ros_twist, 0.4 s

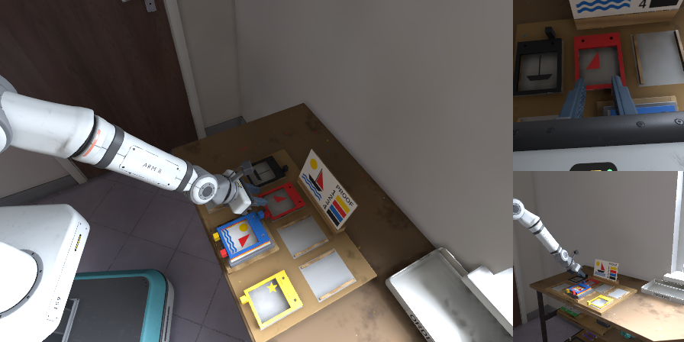R 683 196 870, 63 27 -73, 40 -92 0, 33. Base. Camera 657 -212 1548, 3 59 -81, 100 -5 0

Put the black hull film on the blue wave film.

twist: {linear: {x: 0.071, y: 0.192, z: -0.037}, angular: {x: 0.10, y: -0.21, z: 0.02}}
gripper: {position: 0.033}
cmd_vel: {linear: {x: 0.000, y: 0.000}, angular: {z: 0.000}}
